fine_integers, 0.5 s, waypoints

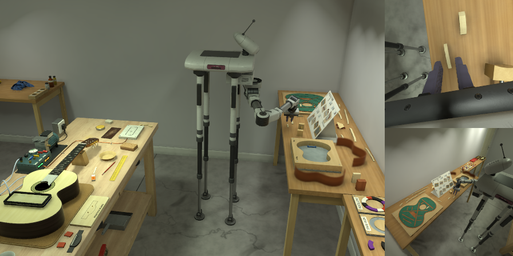R 546 32 64, -5 41 -91, 99 13 0, 24. Base. Camera 349 -2731 1256, -19 88 -43, 98 21 -1
54565,3195,6415,-18458,-20973,-4049,2386,0,0,0

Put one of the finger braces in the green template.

53903,5024,1906,-18642,-20860,-3993,2386,-13,-5,-1
